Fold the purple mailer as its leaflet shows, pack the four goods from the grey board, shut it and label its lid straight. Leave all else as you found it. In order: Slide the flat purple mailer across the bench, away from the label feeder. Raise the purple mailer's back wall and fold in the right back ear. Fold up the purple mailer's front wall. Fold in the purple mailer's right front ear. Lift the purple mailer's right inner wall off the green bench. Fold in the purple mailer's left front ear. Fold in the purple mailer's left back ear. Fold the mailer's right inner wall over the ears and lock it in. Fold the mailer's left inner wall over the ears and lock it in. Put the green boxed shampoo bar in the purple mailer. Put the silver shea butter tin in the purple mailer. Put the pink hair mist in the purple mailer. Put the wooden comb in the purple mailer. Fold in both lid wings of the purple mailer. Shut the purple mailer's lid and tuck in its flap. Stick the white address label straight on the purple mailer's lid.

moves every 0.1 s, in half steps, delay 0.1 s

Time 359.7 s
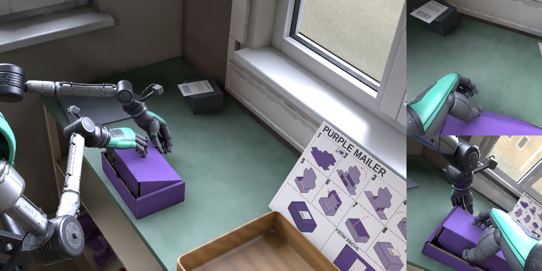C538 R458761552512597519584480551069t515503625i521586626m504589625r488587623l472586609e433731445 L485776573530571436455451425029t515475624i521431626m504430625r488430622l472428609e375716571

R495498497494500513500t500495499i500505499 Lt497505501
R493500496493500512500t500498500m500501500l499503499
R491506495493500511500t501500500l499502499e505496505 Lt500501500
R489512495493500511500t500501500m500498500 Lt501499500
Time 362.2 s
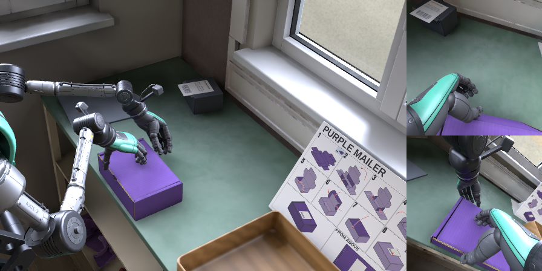C538 R455766550493599508585501552084t515496624i521598625m504592626r488598622l472598606e433731448 L484776573530571436455451425030t515476624i521431626m504430625r488430622l472428609e375716571

R502496501 L499498504t500503500i500497500m500497500r500497500l500497500
R507464496500496500500m500504500 L495480528t500507500i500493500m500493500r500493500l500493500
R514428487501488498500m500502500 L486458554
R526432472501476496500m500499500 L466448565
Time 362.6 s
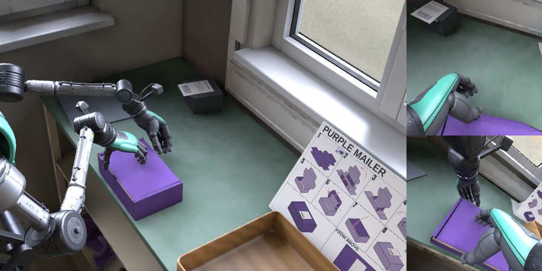C538 R455763550493599508585502553087t515496624i521598625m504598625r488598622l472598606e434730448 L484775574530570436455451425036t515479624i521428626m504427625r488427622l472425609e374716572

R538462460501468496500 L447454560
R546482452502462494500 L436460555
R548484453502460494500 L432462552
R548484453502460494500e540468430 L430462552
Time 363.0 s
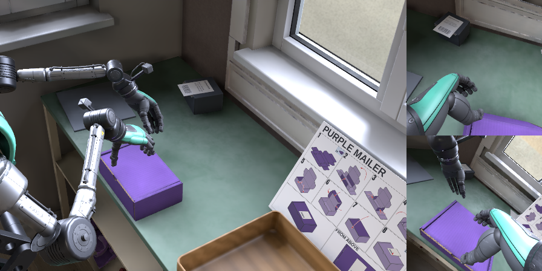C538 R462754542495600507572499569086t515496624i521598625m504598625r488598622l472598606e441727439 L475765588531571436455451425044t515483624i521424626m504424625r488424622l472421609e365714580

R546484452502462494500e537462433 L430464554
R546486452502462494500e532462436 L432462554500502500500
R546486452502460494500 L435464551
R546488452502460494500 L456476532
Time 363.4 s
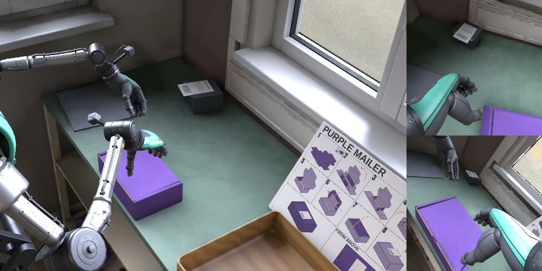C538 R472751532497600507550496586086t515496624i521598625m504597625r488598622l472598606e449720425 L460758599531571436455452425044t515483624i521424626m504424625r488423622l472421609e352712586

R546486452502460494500 L482490512
R546488450502460494500
R545486454503462495500
R531490469503476497500 L500500500
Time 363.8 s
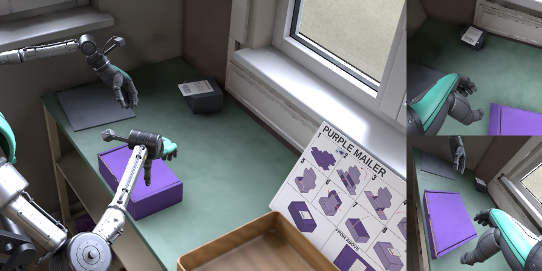C538 R482748522500600507523493597086t515496624i521598625m504597625r488598622l472598606e453712415 L455754603530570436455451425044t515483624i521424626m504424625r488423622l472421609e347710588

R511496489501490498500
hold
R498500501
hold
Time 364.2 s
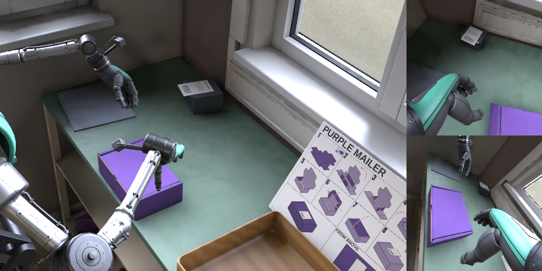C538 R486747519501600508512492599086t515496624i521598625m504597625r488598622l472598606e454709413 L455755603530570436455451425044t515483624i521424626m504424625r488423622l472421609e347710588

hold
R500498500e504506499 L500498500e498502508
Re509512498 Le497510512
R498498499e511520499 L500498500e497520512
Re511522499 Le497524512
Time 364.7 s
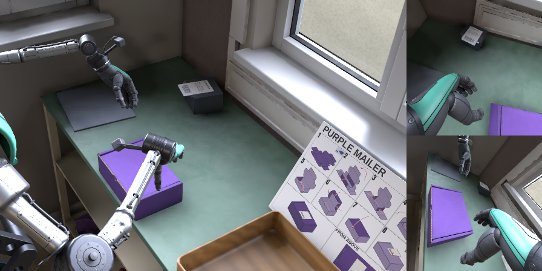C538 R486747519501600508512492599086t515496624i521598625m504597625r488598622l472598606e456712412 L455755603530571436455451425044t515483624i521424626m504424625r488423622l472421609e347712590

Re513526499 L501496498e498528514
Re516530500 L499498498e498532514
R500496500e518534503 Le500534516
Re518534503 Le500534516
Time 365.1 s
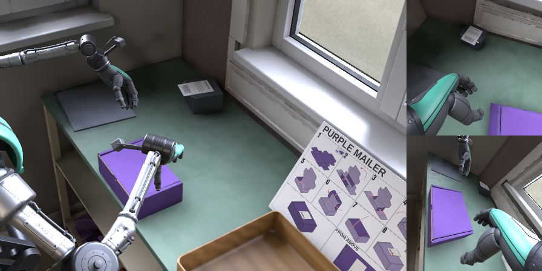C538 R486747519501600508513492599086t515496624i521598625m504597625r488598622l472598606e458716412 L455755603530570436455451425044t515483624i521424626m504424625r488423622l472421609e346717592

Re518534503 Le502534517
Re517534505 L498498499e502534515
R500498500e517532505 Le503532513
R500500500e515528504 L499500498e505528514
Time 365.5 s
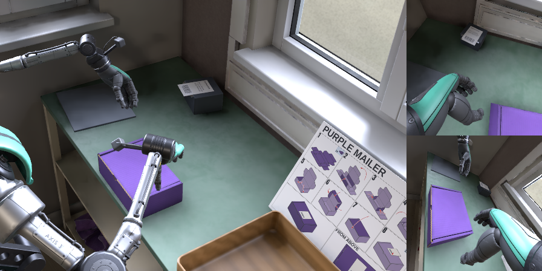C538 R486747519501600508513492599086t515496624i521598625m504597625r488598622l472598606e461723413 L455754603531570436455451425044t515483624i521424626m504424625r488423622l472421609e346724595

Re514524504 Le505524512
Re511520505 L500500500e504520509
R500500500 L500502500e505514505
hold
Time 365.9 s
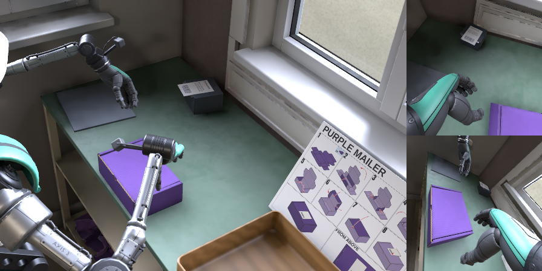C538 R486747519501600508513492599086t515496624i521598625m504597625r488598622l472598606e464728414 L455754603531570436455451425044t515483624i521424626m504424625r488423622l472421609e347729597

hold
hold
hold
hold
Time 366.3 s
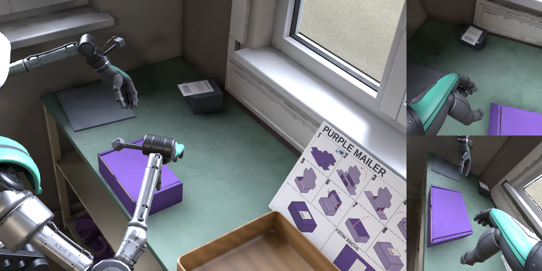C538 R486747519501600508513492599086t515496624i521598625m504597625r488598622l472598606e465729414 L455754603531570436455451425044t515483624i521424626m504424625r488423622l472421609e347730598

L501502502504500501500
L509502513515500498500
L516504525528500495500
L520506532535500493500
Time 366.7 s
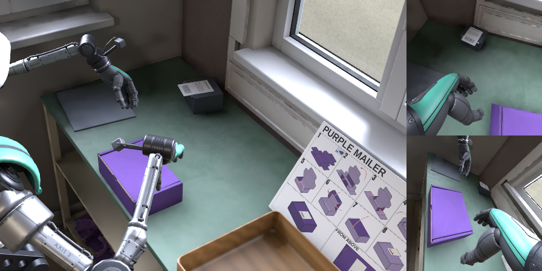C538 R486747519501600508513492599086t515496624i521598625m504597625r488598622l472598606e465729414 L456755604531573439455455423044t515483624i521424626m504424625r488423622l472421609e347730598

L522508533537500493500
L522508533539500494500
L520508532539498494500
L520506532538498491500
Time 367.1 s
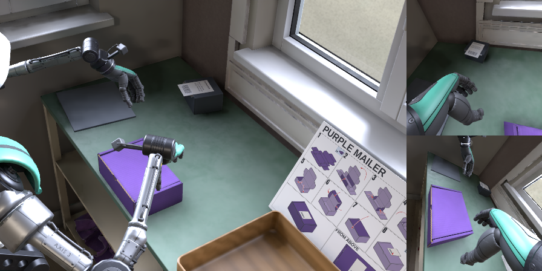C538 R486747519501600508513492599086t515496624i521598625m504597625r488598622l472598606e465729414 L460757612534585459453478415044t515483624i521424626m504424625r488423622l472421609e349730598

L520508532538500491500
L520508532537500493500
L520510532537500493500
L522508533537498493500
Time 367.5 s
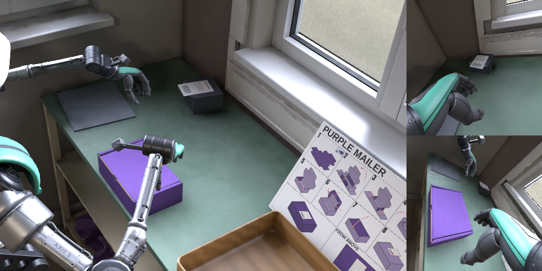C538 R486747519501600508513492599086t515496624i521598625m504597625r488598622l472598606e465729414 L464759620538591483452504412044t515483624i521424626m504424625r488423622l472421609e350731597

L522510533537498493500
L522510533538500491500
L520512532539500492500
L520510532539500494500
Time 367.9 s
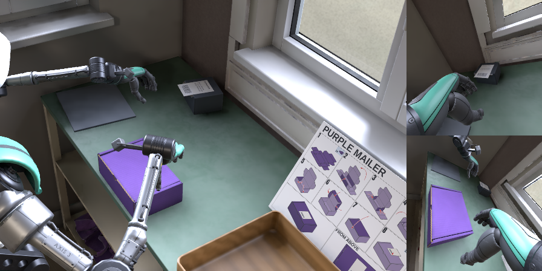C538 R486747519501600508513492599086t515496624i521598625m504597625r488598622l472598606e465729414 L469761628543590508453529417044t515483624i521424626m504423625r488423622l472421609e352733595

L520510532537498493500e515514490
L520510534538498491500
L522510533538500491500
L520512534537500493500
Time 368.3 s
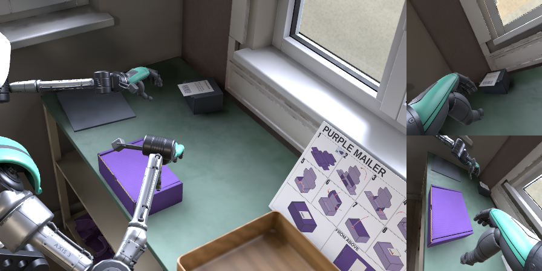C538 R486747519501600508513492599086t515496624i521598625m504597625r488598622l472598606e465729414 L474763635547583531455553428044t515483624i521424626m504423625r488423622l472421609e354736593

L522512535537498493500
L524512535539498492500
L530516535537500493500
L545530535526500495500
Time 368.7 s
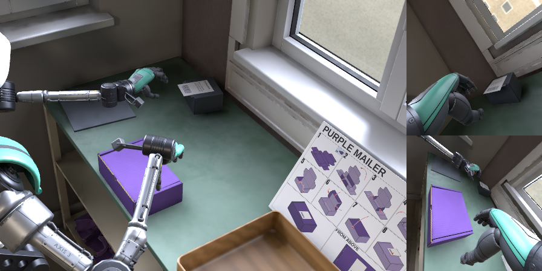C538 R486747519501600508513492599086t515496624i521598625m504597625r488598622l472598606e465729414 L479765644551567554459574447044t515483624i521424626m504423625r488423622l472421609e363742587

L556538530
L541528515504500499500
hold
L499498502
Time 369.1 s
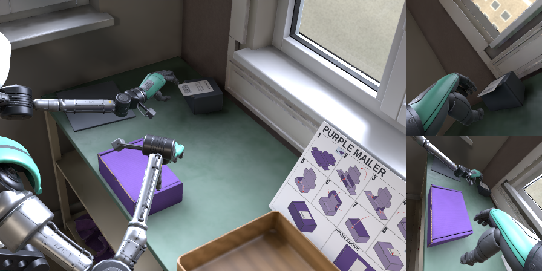C538 R486747519501600508513492599086t515496624i521598625m504597625r488598622l472598606e465729414 L488771649552562559459579453044t515483624i521424626m504423625r488423622l472421609e374741583

hold
hold
L520502503t500497500i500504500m500503500r500503500l500503500
L539504508t500495500i500506500m500505500r500505500l500505500
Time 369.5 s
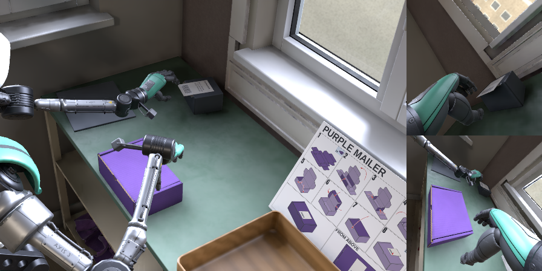C538 R486747519501600508513492599086t515496624i521598625m504597625r488598622l472598606e465729414 L488771649552562559460579454044t515483624i521424626m504423625r488423622l472421609e375741583

L551504510i500506500r500505500l500505500
L547504510t500496500i500506500m500505500r500505500l500505500
L529500506t500497500i500506500m500505500r500505500l500505500
Lt500497500i500506500m500505500r500505500l500505500
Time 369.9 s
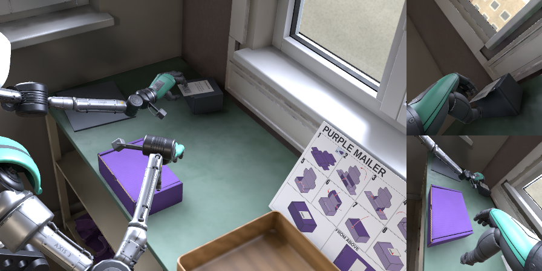C538 R486747519501600508513492599086t515496624i521598625m504597625r488598622l472598606e465729414 L498772651552561559459579454032t515477624i521432626m504430625r488430622l472428609e391733578

Lt500497500i500506500m500505500r500505500l500505500
Lt500497500i500506500m500505500r500505500l500505500
Lt500496500i500506499m500505500r500505500l500505500
Lt500496500i500507499m500505500r500505500l500505500
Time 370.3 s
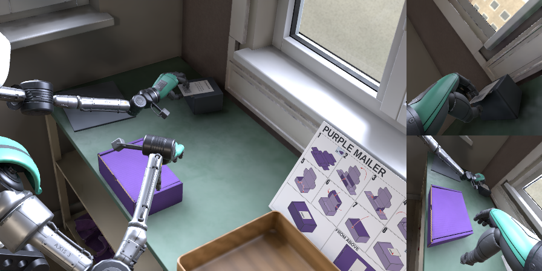C538 R486747519501600508513492599086t515496624i521598625m504597625r488598622l472598606e465729414 L498772651552562559459579454023t515475624i521438626m504435625r488436622l472433609e391732577

Lt500496500i500506500m500505500r500505500l500505500
Lt500496500m500505500r500505500l500505500
Lt500496500i500499500m500505500r500505500l501505500
Lt500496500m500505500r500505500l501505500
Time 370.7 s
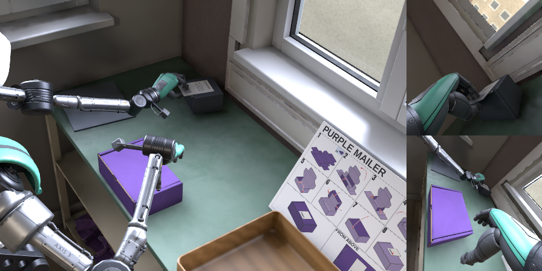C538 R486747519501600508513492599086t515496624i521598625m504597625r488598622l472598606e465729414 L498772651552561559459579454012t515470624i521444626m504442625r488442622l472440609e391732578

Lt500495500m500505500r500505500l500505500
Lt500495500m500500499r500504500l500504500
Lt500495500m500500499l500503500
L500500500t500494500
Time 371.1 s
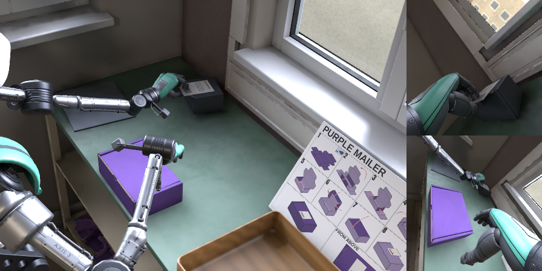C538 R486747518501600508513492599086t515496624i521598625m504597625r488598622l472598606e465729414 L498772651552561560459579454008t515466625i521443625m504444626r488447622l472446609e391733578

L496486499t500494498i500503499m500504499r500502499
L490470499t501492497i500504499
L486462496t501492497i500505499m500505499l500502500
L487460494t500494498i500504499
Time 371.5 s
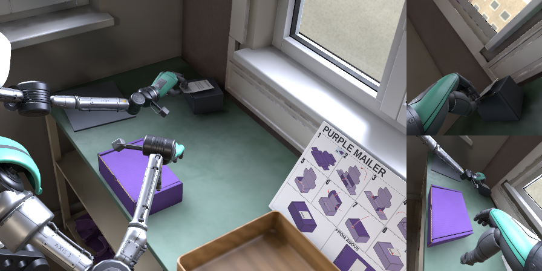C538 R486747519501600508513492599086t515496624i521598625m504597625r488598622l472598606e465729414 L497769651552562559459579454000t516460624i521445625m504446625r487449622l473447609e387735579

L493474496t500494498i499504498r500501500
L498488499t500493498i499505498m500503499
Lt501492497
Lt501491497i500506498m500504498r500501499
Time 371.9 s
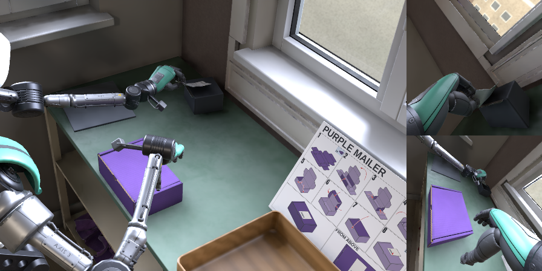C538 R486747519501600508513492599086t515496624i521598625m504597625r488598622l472598606e465729414 L496764650552562559459579454000t515459623i521446624m504447625r487450621l473449609e383737581

L495494497t501490497
L472468488t501489496i500507498m500505498e453512522
L447442475t501488495i499508497e416520534
L439440450500498500500m501506497l500501500e410522528
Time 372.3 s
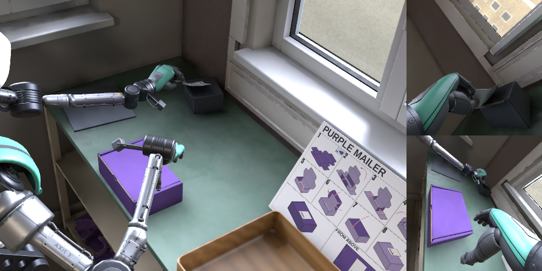C538 R486747519501600508513492599086t515496624i521598625m504597625r488598622l472598606e465729414 L494762649552562559460579454000t515458623i521446625m504448625r487451620l473449609e379738583

L445454425501496498500i499509497e427522511
L461476405501496498500
L472490395501494498500
L477498392501494498500
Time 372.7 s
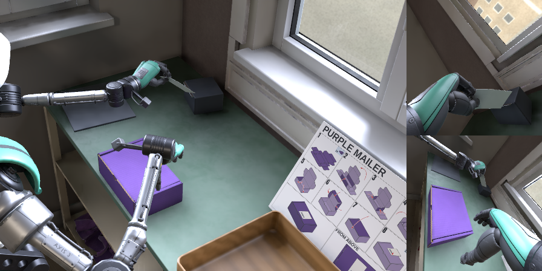C538 R486747519501600508513492599086t515496624i521598625m504597625r488598622l472598606e465729414 L483752636551561561462579453000t515458623i520447625m504448625r487451620l472450609e363743586

L477500392502494499500
L477500392502492499500
L477498392501492498500e499528467
L480498391501492496500e501526465
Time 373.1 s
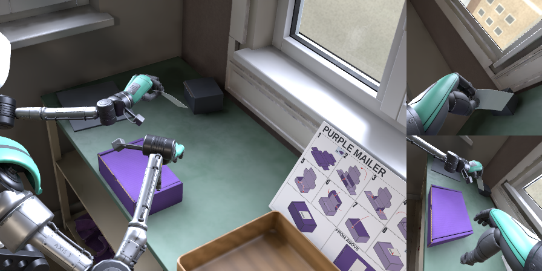C538 R486747519501600508513492599086t515496624i521598625m504597625r488598622l472598606e465729414 L477751612548559564465580452000t515458623i521447625m504448625r487451620l473450609e360751578

L477498392501492496500e504526462
L477500392501494498500
L477500392501494498500
L477500392501492498500
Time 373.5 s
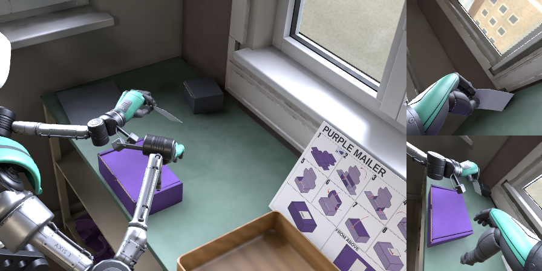C538 R486747519501600508513492599086t515496624i521598625m504597625r488598622l472598606e465729414 L473751593547558566468581451000t515458623i521447625m504448625r487451620l473450609e360755572

L479498393501492498500
L479498393501492498500
L477500392501492496500e521516446
L477500392501494496500
